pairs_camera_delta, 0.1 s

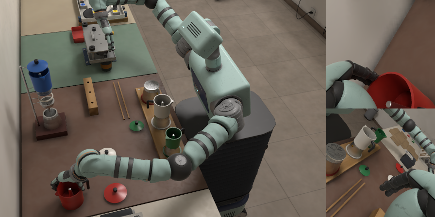R -249 -300 1592, -4 71 70, 36 67 -65, 81, tips 13 -8 104, 18 86 105, 3 87 105. L -336 284 1242, -4 71 70, 100 8 -2, 81, tips 13 8 104, 17 -89 104, 3 -86 105. Base. Camera 1177, 4 -71 -70

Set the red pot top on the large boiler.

R: position x=+0 y=+0 z=+0 thumb thumb_x=+0 thumb_y=+0 thumb_z=+0 index index_x=+0 index_y=+1 index_z=+0 middle middle_x=+0 middle_y=+0 middle_z=+0 | L: position x=+0 y=-13 z=-12 rotation rx=-0.1 ry=+3.1 rz=+3.3 grip=-13 thumb thumb_x=+1 thumb_y=-25 thumb_z=+3 index index_x=-1 index_y=+17 index_z=+4 middle middle_x=+0 middle_y=+11 middle_z=+0 | base forward=+0 left=+0 turn_left=+0.0
